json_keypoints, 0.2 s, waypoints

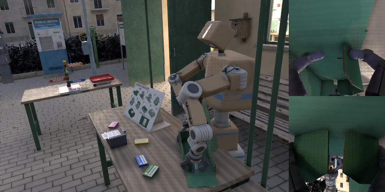R 242 167 61, 5 73 -68, -100 6 -1, 126, tips 0 -85 139, 0 83 139. L 283 433 55, -3 -42 -91, 100 -7 0, 46, tips 0 32 130, 0 -31 130. Base. Camera 479 1376 800, 3 -94 -33, -100 0 -8
{"right": {"points": [236.6, 79.3, 143.2, 315.1, 162.4, 61.5, 169.2, 170.8, 60.7], "thumb": [0.0, -84.7, 138.6], "index": [0.0, 83.4, 139.1]}, "left": {"points": [286.7, 483.6, 163.8, 315.8, 430.4, 55.1, 250.2, 435.3, 55.1], "thumb": [0.0, 31.7, 130.0], "index": [0.0, -30.7, 130.4]}, "base": [0.0, 0.0, 0.000]}

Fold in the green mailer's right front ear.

{"right": {"points": [237.3, 79.8, 142.8, 316.0, 162.7, 61.1, 170.2, 171.7, 60.4], "thumb": [0.0, -77.0, 142.4], "index": [0.0, 70.1, 145.2]}, "left": {"points": [260.2, 460.9, 163.5, 288.2, 407.5, 54.8, 223.5, 412.5, 55.0], "thumb": [0.0, 31.3, 130.7], "index": [0.0, -30.4, 130.2]}}
